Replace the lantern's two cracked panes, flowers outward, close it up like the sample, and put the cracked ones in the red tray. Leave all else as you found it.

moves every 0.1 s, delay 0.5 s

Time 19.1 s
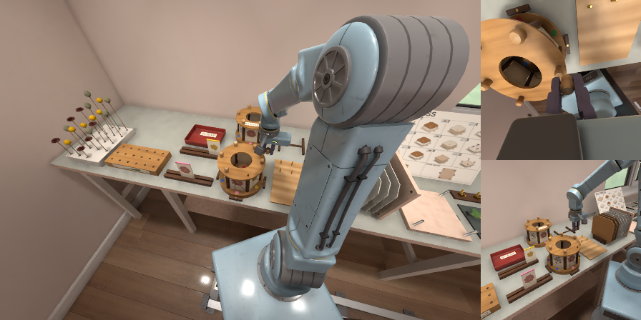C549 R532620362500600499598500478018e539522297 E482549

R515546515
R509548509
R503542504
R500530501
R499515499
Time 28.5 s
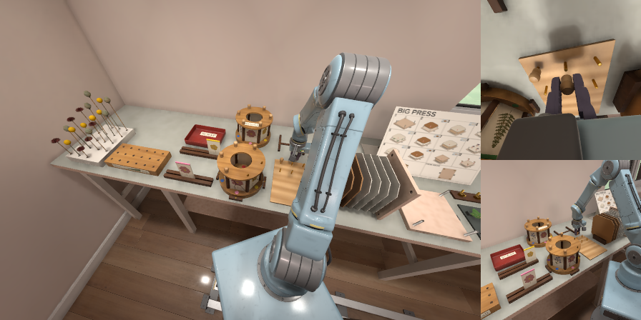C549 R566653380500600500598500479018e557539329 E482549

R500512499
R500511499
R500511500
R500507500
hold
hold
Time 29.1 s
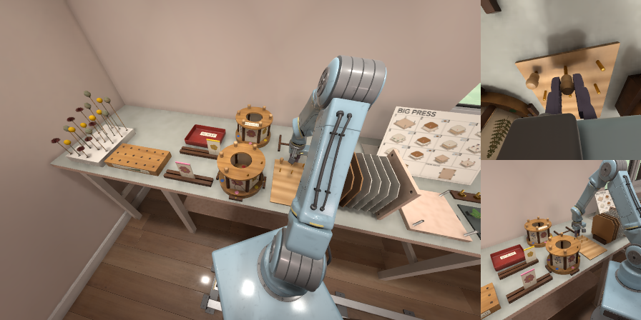C549 R566658380500600500598500479018e558542332 E482549

R500500500500500500510
hold
hold
hold
hold
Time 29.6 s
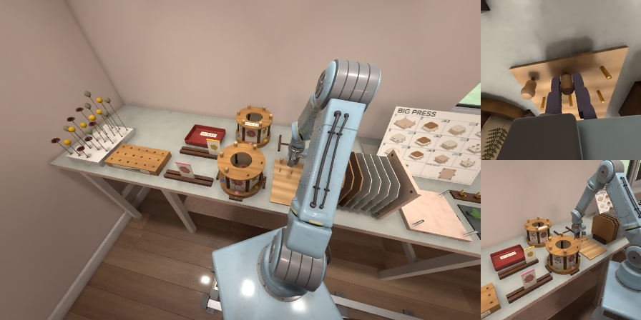C549 R566662380500600500598500479018e558544334 E482549

hold
R499488500
R498474500
R498461500
R499454500
R496449499
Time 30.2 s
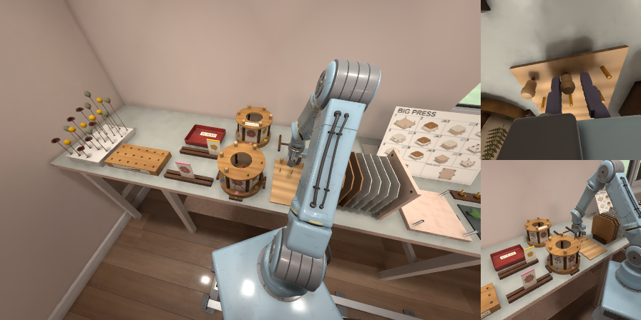C549 R566662380500600500598500479028e558544334 E482549

R490448499
R480454498
R469459497
R459471496
R452483497
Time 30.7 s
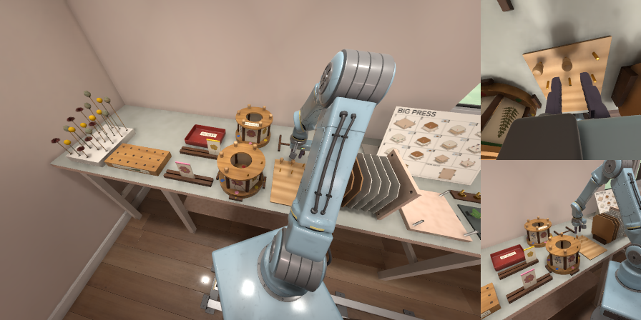C549 R565643380500600500598500479028e554534321 E482549

R448493496500501501500
R447499495
R448502495
R450503496
R459503496
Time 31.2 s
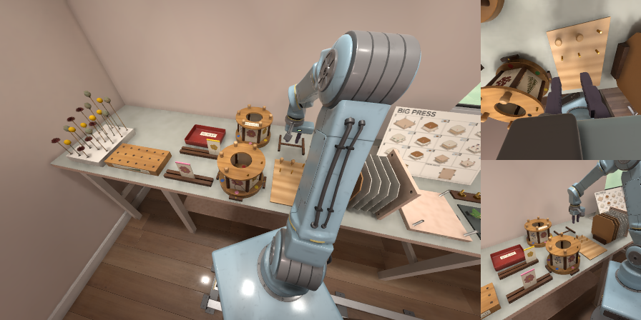C549 R549622379500600500598500479028e544527310 E482549

R471502497
R486501499
hold
hold
hold
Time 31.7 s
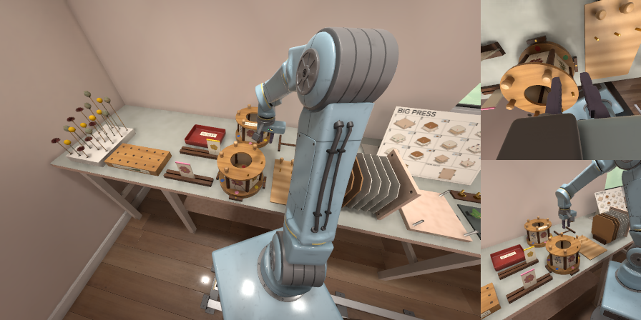C549 R522622377500600500598500478028e535526309 E482549

R500500500
hold
hold
R500508500
R500515500
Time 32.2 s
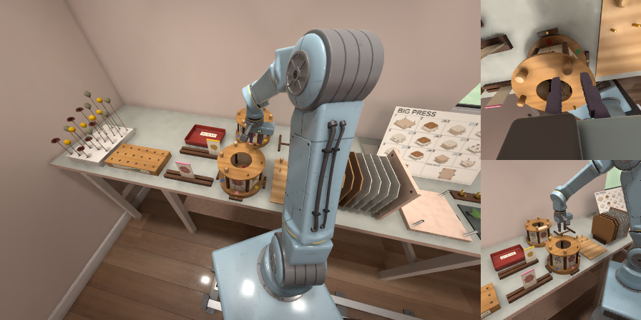C549 R516622376500600500598500478028e534527310 E482549

R500517501e503505510
R500516501
R501515500
R501513499
R501507499
hold
R500501500500500500473
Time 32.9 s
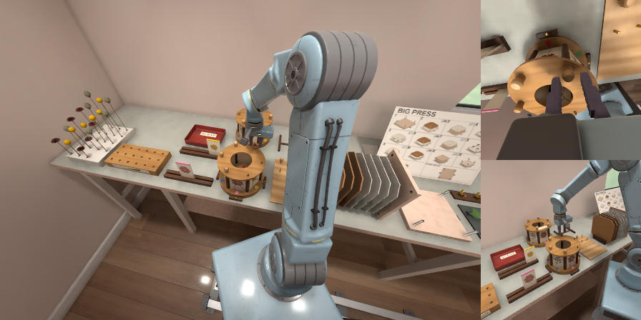C549 R516628376500600500598500478028e535528314 E482549

hold
hold
hold
hold
hold
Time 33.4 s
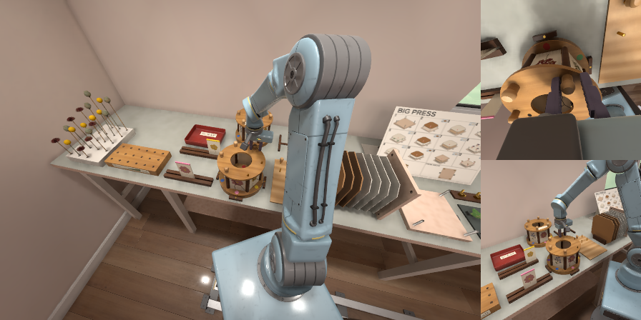C549 R516632376500600500598500478028e535529315 E482549

hold
hold
R500502501499500495500
R501502500498500490500
R501502500499500492500
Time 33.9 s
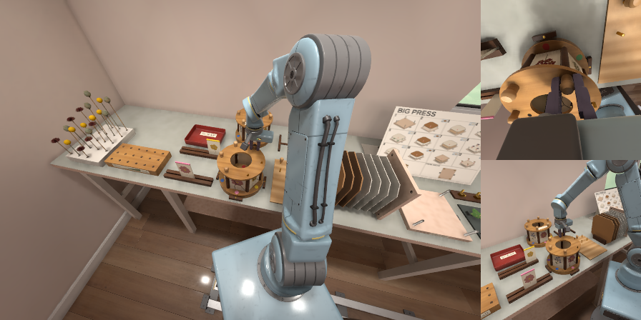C549 R517632376500600500598500478018e535529315 E482549

hold
hold
R500492500500500502500
R501481500500500505500
R509471500501499506500
R519469501501499506500
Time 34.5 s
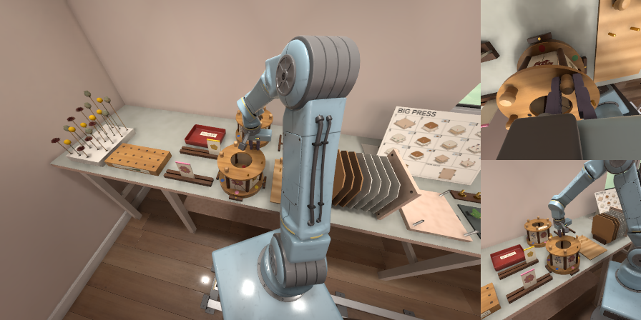C549 R517632376510600499597490479018e532530316 E482549

R534479501501500504500
R545493501
R549500501
R548500501
R549500501
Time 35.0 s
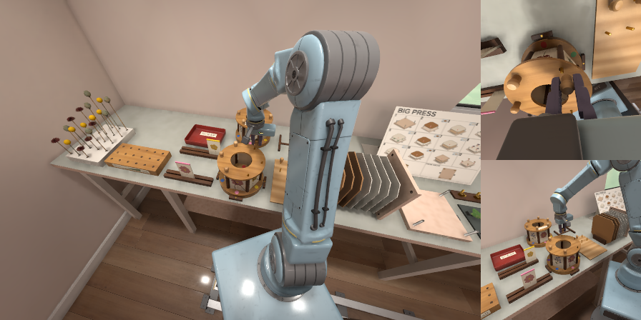C549 R521621376502600500598498479018e536526309 E482549

R549502501
R549506501
R548510501
R544518501
R540527501
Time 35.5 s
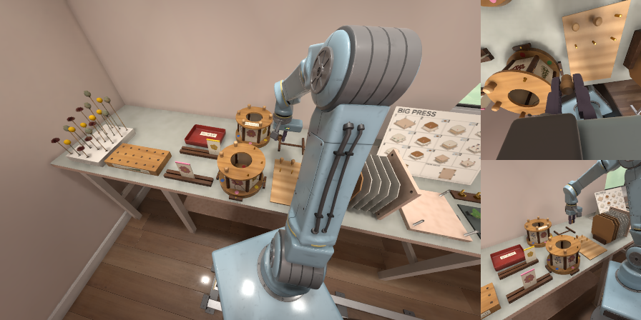C549 R547619377500600500598500479018e544526307 E482549

R532536501
R523541501
R515545501e519517523
R508544500
R503535499
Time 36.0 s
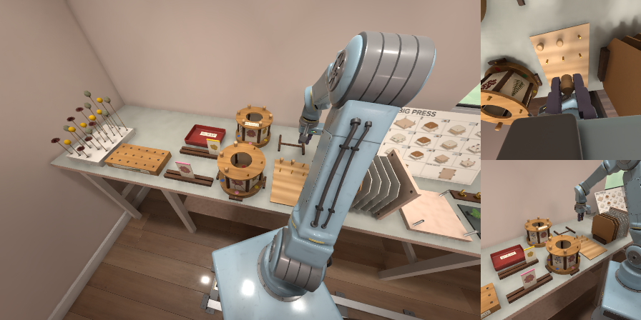C549 R571628377500600500598500479018e553529313 E482549

R500525500
R500513500
R500504500
hold
hold
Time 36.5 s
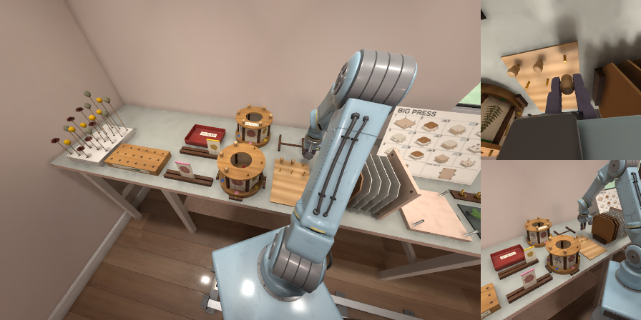C549 R579650377500600500598500479018e562538325 E482549

hold
R500507500
R500513500
R500515501
R500513500
R500511500
